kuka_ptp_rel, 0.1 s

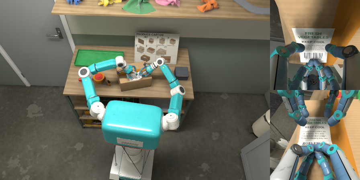R joints 74 24 -34 69 -74 88 -101, 501 12 156, -28 74 -61, 82 -15 -56, 0, tips 0 -6 122, 7 0 122, 0 6 123, -5 0 123. L joints 90 54 -61 104 -80 71 137, 481 76 181, 18 -47 -86, 44 83 -36, 56, tips 0 35 123, 35 0 123, 0 -35 123, -35 0 123. Torso joints 369. Base. Camera -609 -116 1642, 53 9 -84, 16 -99 0

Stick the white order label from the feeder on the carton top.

R: SET_thumb({thumb_x 0.0, thumb_y 2.0, thumb_z -2.0})
R: SET_index({index_x -3.0, index_y 0.0, index_z -2.5})
R: SET_middle({middle_x 0.0, middle_y -2.4, middle_z -2.9})
R: SET_ring({ring_x 2.0, ring_y 0.0, ring_z -3.5})
L: PTP_REL {A1 -0.39, A2 -0.11, A3 -0.23, A4 0.30, A5 -0.49, A6 -0.40, A7 0.19}
L: GRIP(56.5)
